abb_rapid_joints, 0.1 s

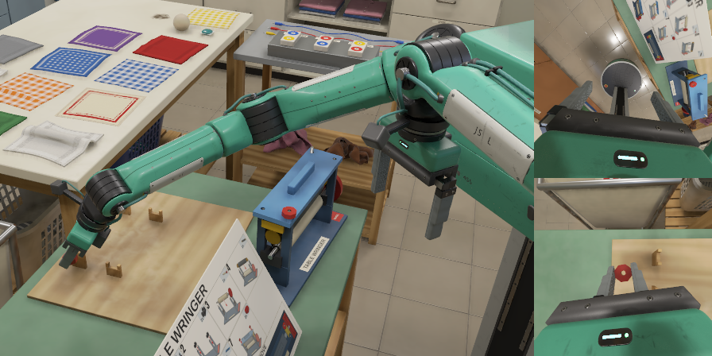R joints 55 37 -56 53 -142 62 53, 801 -496 112, 41 -30 -86, -58 -81 0, 29. L joints 109 29 -82 118 113 -97 92, 421 58 492, 0 0 -100, 0 -100 0, 110. Torso joints 734. Base. Camera 952 572 999, -42 -72 -55, -87 48 4
T_ROB_R: MoveAbsJ [55.3,37.1,-56.2,53.0,-142.4,61.8,53.2], vmax, fine, tool0;
T_ROB_R: g_MoveTo 28.8;
T_ROB_L: MoveAbsJ [108.7,28.7,-82.0,118.5,112.6,-96.7,92.2], vmax, fine, tool0;
T_ROB_L: g_MoveTo 110.0;
Set_torso [733.6];
Set_base [0.0,0.0,0.0];

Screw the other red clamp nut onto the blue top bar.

T_ROB_R: MoveAbsJ [49.9,47.6,-55.6,69.8,-137.0,61.2,46.5], vmax, fine, tool0;
T_ROB_R: g_MoveTo 0.0;
T_ROB_L: MoveAbsJ [108.7,28.8,-82.0,118.5,112.6,-96.7,92.3], vmax, fine, tool0;
